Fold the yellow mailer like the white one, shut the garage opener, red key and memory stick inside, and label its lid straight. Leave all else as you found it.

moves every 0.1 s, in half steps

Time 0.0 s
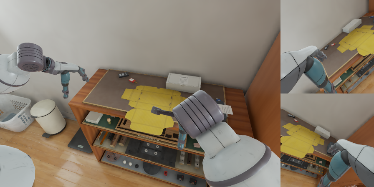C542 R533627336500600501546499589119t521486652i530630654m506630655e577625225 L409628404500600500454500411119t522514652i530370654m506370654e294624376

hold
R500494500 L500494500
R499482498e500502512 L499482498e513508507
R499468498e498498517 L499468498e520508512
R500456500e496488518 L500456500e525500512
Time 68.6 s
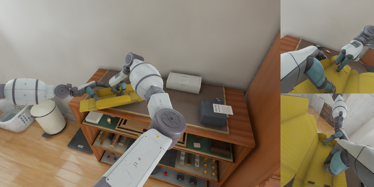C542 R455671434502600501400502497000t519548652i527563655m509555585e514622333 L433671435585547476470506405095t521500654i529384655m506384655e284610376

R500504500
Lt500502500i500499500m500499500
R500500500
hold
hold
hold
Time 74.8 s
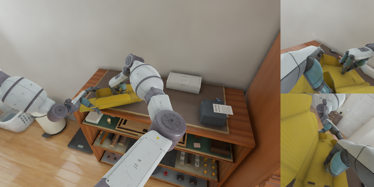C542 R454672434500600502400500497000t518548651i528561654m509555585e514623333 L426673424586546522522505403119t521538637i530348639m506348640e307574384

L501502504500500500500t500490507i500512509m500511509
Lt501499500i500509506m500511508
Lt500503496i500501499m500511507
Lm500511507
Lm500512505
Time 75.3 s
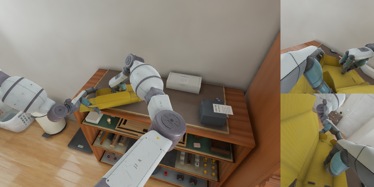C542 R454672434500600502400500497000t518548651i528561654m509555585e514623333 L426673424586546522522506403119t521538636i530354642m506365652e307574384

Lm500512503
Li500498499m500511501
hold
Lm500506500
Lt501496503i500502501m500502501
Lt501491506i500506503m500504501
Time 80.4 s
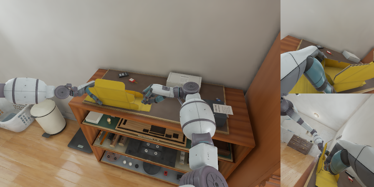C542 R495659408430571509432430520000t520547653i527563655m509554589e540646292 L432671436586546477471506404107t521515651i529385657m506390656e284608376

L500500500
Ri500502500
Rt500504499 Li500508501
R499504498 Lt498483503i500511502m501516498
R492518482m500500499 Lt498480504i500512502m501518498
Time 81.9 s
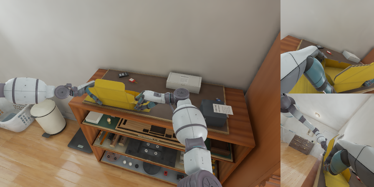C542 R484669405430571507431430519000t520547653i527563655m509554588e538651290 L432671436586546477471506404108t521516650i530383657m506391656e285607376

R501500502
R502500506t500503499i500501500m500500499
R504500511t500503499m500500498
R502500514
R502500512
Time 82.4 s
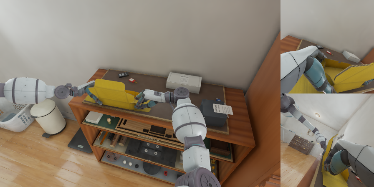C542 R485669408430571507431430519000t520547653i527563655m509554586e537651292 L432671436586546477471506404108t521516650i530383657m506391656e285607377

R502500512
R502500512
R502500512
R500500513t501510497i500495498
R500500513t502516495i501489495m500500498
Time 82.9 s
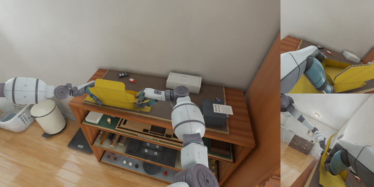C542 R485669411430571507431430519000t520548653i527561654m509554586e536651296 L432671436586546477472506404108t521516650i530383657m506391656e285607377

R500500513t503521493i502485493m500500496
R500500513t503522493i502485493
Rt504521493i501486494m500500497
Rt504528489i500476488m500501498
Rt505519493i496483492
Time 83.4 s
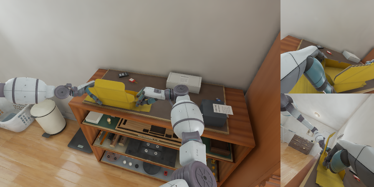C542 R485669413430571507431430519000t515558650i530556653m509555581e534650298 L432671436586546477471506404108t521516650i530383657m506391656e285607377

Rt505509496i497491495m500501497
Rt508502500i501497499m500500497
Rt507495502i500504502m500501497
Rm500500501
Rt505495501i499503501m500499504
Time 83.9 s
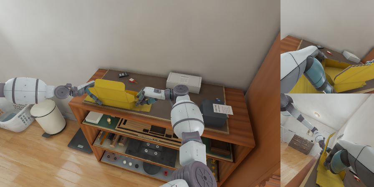C542 R485669413430571507431430519000t514555650i528557653m509556578e534650298 L432671436586546477472506404108t521516650i530383657m506391656e285607377

Ri500503501m500499505
Rt505495502i500508503m500499505
Rt505496501i501507502m500500504
hold
Ri501506502m500500501
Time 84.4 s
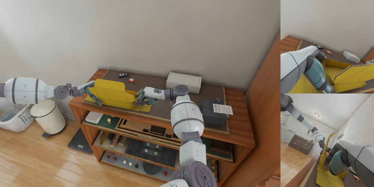C542 R485669413430571507431430519000t516552650i529563655m509555585e534650298 L432671436586546477472506404108t521516650i530383657m506391656e285607377

R489498506t503498501
R472494511
R458494520t502509497i502491497e489500512
R451498526t501503499i500500501m500500496e484500522
R451500524t501501500i499506502e483502520 L506500498500502500500
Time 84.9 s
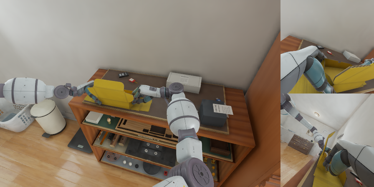C542 R478667416430571506431430519000t515549651i530554651m509555583e533650301 L431671437586546477472505404109t520516650i529383657m506391656e284608376

R447504517t503505499i499504501m500500499e485508513
R455504510t505507499i499506503m500500503
Rt506508499i499507503m500500504 L516500491t502471504i500508501m500515496
R492502507504504501500m500500504
R519494509506506500500t507510499i499508504
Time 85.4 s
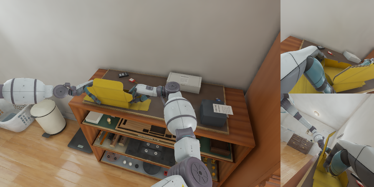C542 R475667418430571509431430519000t514546652i528551650m509555587e532651302 L430671437586546477472505404108t520513651i528379656m505389655e282609375

R545476517508508500500
R563458533510510499500t507509499i499505502
R566452550511510496500t507504500i498507502m500500501e498462528
R556456566510510497500t508508498i499501500e486454548
R540484573t508509498i499499499
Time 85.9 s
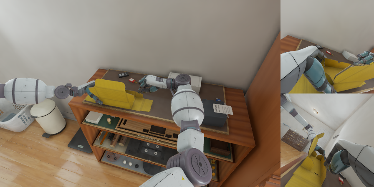C542 R490657430432571520432430519000t514551652i527558653m509555588e532644307 L433671436586546477471506404108t521513651i529379656m505389655e284609376

R525522574t509510498i500497499m500500499
R507548548501502497500t509510498i500496499m500500498 Lt498474504
R492556509501502497500t509511498i500495499
R487542473t508503500i500503501m500500496
R485520452t508498501i500508503m500500498e538532442
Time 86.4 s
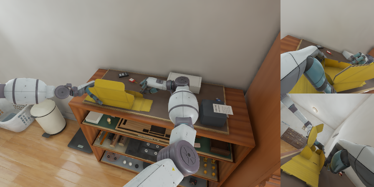C542 R490667434433571521431430519000t513551652i526558653m509555585e524645315 L432671436586546476471505405109t521514651i529380656m506390655e284609376

R478504450t507499501i500508503m500500502e542524439
R467502456t507502499i500504501e531524446
R454502468m500500502e518522463
R446502481t504500500i500506502m500500502e507518477
R442502495t504503499i500508502m500500503
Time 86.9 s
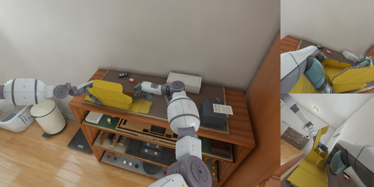C542 R481667426434572521431430520000t515546653i527555652m509554588e532650303 L431671436585547475469505405109t517515650i529381657m506390655e283611375

R442504508i500510503 Lt504473505i500509502
R452504515
Ri500515505m499500500
R492508494t505513497i500511504m500500499
R519506475t506514497i500511504
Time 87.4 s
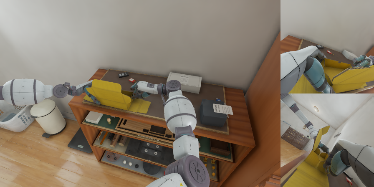C542 R478667426434572521430431519000t514544653i529549649m509555590e530651303 L430671436585546475469504405108t517515650i528382657m505390655e281613374

R552498459m500500499e532498461
R581484451t507511498i499510503e540486454
R591476457i498507503e537480463 Lt500473504i501510502
R576474470e524480478
R548482485t507507499i499506502
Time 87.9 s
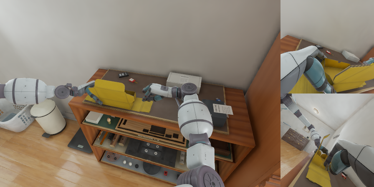C542 R496662415433571521431430519000t514549652i527557653m508555589e539648293 L433671436585546476471505405108t521514651i529381657m505389655e284609376

R522490495i499504501m500500501 Lt498474504m501517498
Rt508514497i500495498m500500499
Rt507506499i499503501m500500496
Rt507504499i500505501 Lt497474504
Rt507504499m500500496e506490500
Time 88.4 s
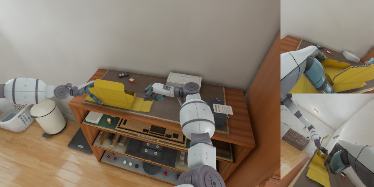C542 R497661415433571521431430519000t514550652i527559653m508555585e539647293 L433671436585546476471505405108t519514651i529381657m506389655e284609376

Rt506504499i500504501m500500499e515472500
Ri500504502e520460498
Rt505502500e521456500
Re519458500
Re517456501
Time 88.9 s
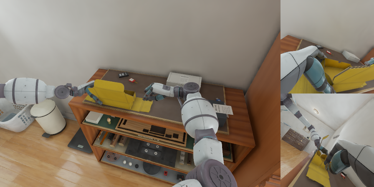C542 R497662415433571521431430519000t516550652i527563655m508555585e544638293 L433671436586546476471505404108t519514651i529381657m506389655e284609376

Rt504502499e515456502
Re512458505
Re510458505
R503500501e508460506
Re506472505
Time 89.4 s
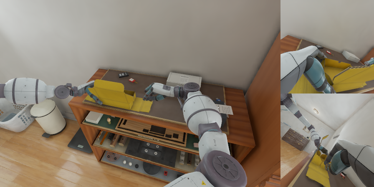C542 R498661415433571521431430519000t517550652i527564655m508555585e547627294 L433671436586546476471505405108t519514651i529381657m506389655e284609376

hold
Lt497475504
Rt503501500i501501500
hold
hold
R514500491501500502500t502498500i500503501m500500501 Lt498477504i500509502
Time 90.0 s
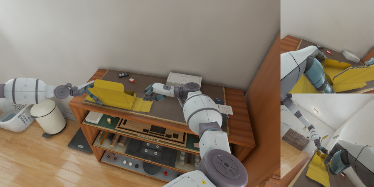C542 R498662415433571521431430519000t518550652i528564655m508555585e547625294 L433671436586546476471505404108t518514651i529381657m506389655e284608376

R537498478501502504500t502488501i499512502m500500504e507526475 Lt498478504i500508502m500516498
R556498470501502504500t501478501i497522501m500500507e507538468 L502498499499500498500t498479503i500507501
R557500469501502504500t501478501i496525500m500500507e506536471 L500494500498500492500t498480503
R540500479501502504500t501486500i497515499 L497492499496500489500t498481503i500505501
R516502491i498506499 L492490502496500489500t498483503
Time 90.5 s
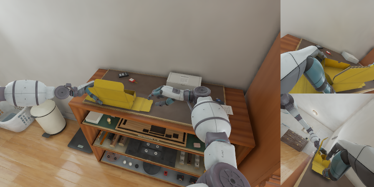C542 R509661409431569523434428519024t520527653i524590656m508554593e549632287 L433670436587542476471505404107t518512651i530382657m506388655e282616374

Rt501499500i499500499 L494488502498500486500t498485503i500504501
Ri499499499 L492490502498500486500
L494494502496498489500t499484503i500506501
Ri499499500
hold
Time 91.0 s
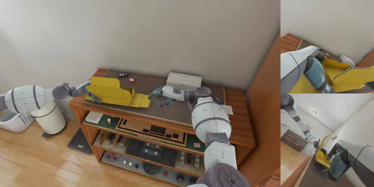C542 R509661409431569523434427519025t520526653i523589655m508555593e549632287 L431667437591534475472505404107t517513651i530383657m506388655e279632368

Rt501501500i499499500
hold
R485506505e494516502
R461518508e485538500
R440522515e478552503
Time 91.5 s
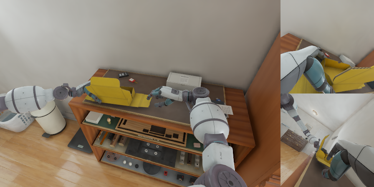C542 R505663410431569523434428519024t521527653i522589655m508555593e547635287 L431667436591534475472505404107t517513651i530383657m506388655e279633368

R435512518e475554508 L498500501
R435506520e472552511 Lt501484503i500503501
R437506520e468552512
R447506517e468548512 L506500498501502504500
R458508513e475536508 L508508498503502510500i500507501
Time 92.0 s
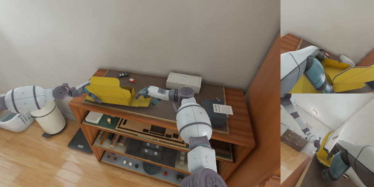C542 R489665415431569523434428519024t521527653i522589655m508555593e540649290 L431668436590535475471505404109t518513651i530380656m506388655e279632368

R468506510e485518507 L510508497504502513500
R473506508t500501500e491508505 L509508495504500513500
R473504506e495506504 L506506498504500513500e528378537
R478504505 L504506499503500516500t500485503i500502501e537372539
Ri499507501 L506508498503500518500
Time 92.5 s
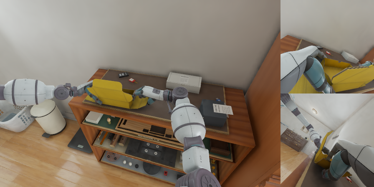C542 R483667417431569523434427520020t521527653i523580653m508555593e537652292 L432670436586545476470505405107t517513651i529382657m506388655e284609376

R492502502500500500500i498511502 L504508501505500515500e547398529
Ri498513502 Li501508502m500516498
Rt500502501i498512502
Ri500502500
Ri500497500
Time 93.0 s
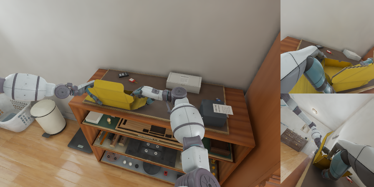C542 R482667417431569523434427520027t521527654i522593655m508555593e537652292 L433671436583550477470505405109t519513651i529379656m507388655e288597379

L503502501
L503506501
Rt500503499 L501508502
Rt501503499 L500508500
L500510500t497484503
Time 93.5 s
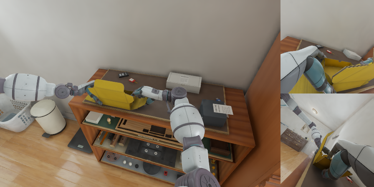C542 R482667417431569523434427520024t521527654i522589655m508555593e537652292 L433672436583551477470505405109t520513651i529379656m507389655e288598379

Rt501503499
hold
Rt501503499
Lt495484503i501509502
R498498501t501500499i500501499
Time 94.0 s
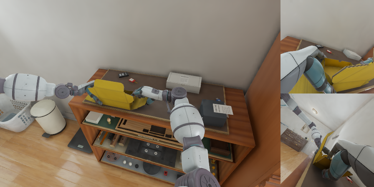C542 R482667417431569523434427520024t521528653i522589655m508555593e537652292 L433672436583551476470505405109t520514651i529380656m507389655e288598379

R496498501t501496499i500505499 L502512499
R492498502t501492500i500508500
R487496504t501488500i499511500
R480494509499502498500t500485500i499511500 L500514500
R472494511498502492500t501482500i500511500 Lt494483503i500507502
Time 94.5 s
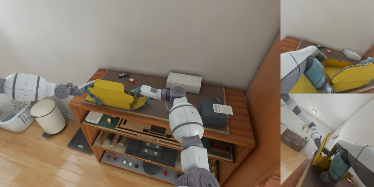C542 R480665417431569523434428520042t522515653i521600655m508555593e537652293 L433672436583551476470505405109t520515651i530380657m507389655e288599379

R466496511496500487500t501480499i500511500
R462496512495500483500t500482499i500508500 L502514499
R461496515493500479500e505466517
R460494513493502479500t503493500e506460519
R464492513493502479500t502499500
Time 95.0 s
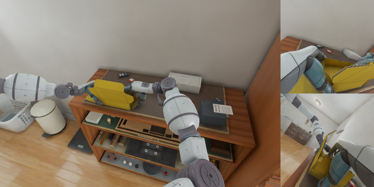C542 R472663420444581519423441523069t522493652i521612655m508555593e538644297 L433672436583551476470505405109t520515651i530380657m507389655e289598379

R471488509494500481500t500503501
R480490508495500485500t499505501 Lt493483502i501508501
R489492506t498508501
Rt499510501
Rt498512501
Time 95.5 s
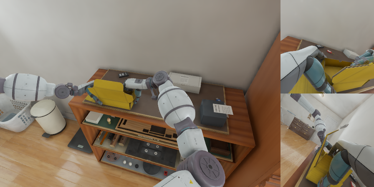C542 R468661421453587516417450526067t522495652i521612655m508555593e538638301 L433672436583551477470505405109t520514651i530379656m507389655e289598379

R501500502500500500500t498511501
R501500502t499507501i500499500
R523498495502500506500t499504501i500495500 Lt492483502i501508502
R552496486504500513500t500503501i500492500
R579496477507500521500i500490500e518520459
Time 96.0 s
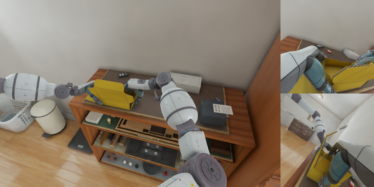C542 R472660420450585518419447525060t521500653i521607655m508555593e539640298 L433672436583551477470505405109t520514651i531380657m507389655e289597379

R590492474507500523500i500489500e518518459 L502514499
R589486476506500519500t500499500i500489500e516512464
R579478477504500513500i501489500e516500472 Lt491484502i500508502
R571480480i501489500e515492481
R569486480499498503500i501489500e514486483 L502512499
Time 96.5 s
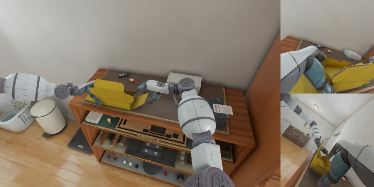C542 R493655413439576522427435522052t521500654i522591655m508555593e544642289 L433672436583551477470505405108t520514651i531381657m507389655e289597379

R566498483497498499500t500506500i500496499m500500499e511486488
R564506484498500494500t500499500i500499500m500499500e513486488
R554520485498500492500t500502500i500498501m500500501e511488488
R544534488495500491500t500504500i500498501m500500501
R528546495495500491500t500509500i500497500 L502514499
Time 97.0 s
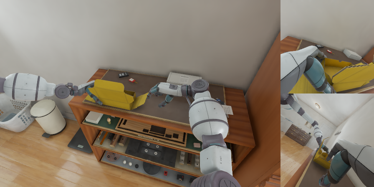C542 R508658408442579520425438523046t522503654i523584655m508554593e547639286 L433672436583551477470505405108t520514651i530381657m507389655e289597379

R513546500497500490500t500511500
R503534501t500511500
Rt500511500i500499500
Rt500511500 Lt490484502
Rt500512500 L502512499
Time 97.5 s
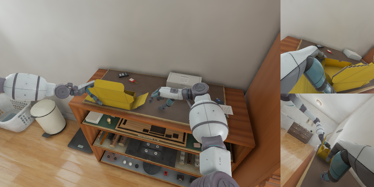C542 R510665408445581520422442524029t522519654i523583655m509554593e546640286 L433672436583551477470505405108t520514651i531381657m507389655e289597379

Rt500512500
Rt500505499i501497499m500500499
R501502504t501513497i502486496m500500497
Rt500502500i500501500m500500499
Rt499502500i499504501m500500501
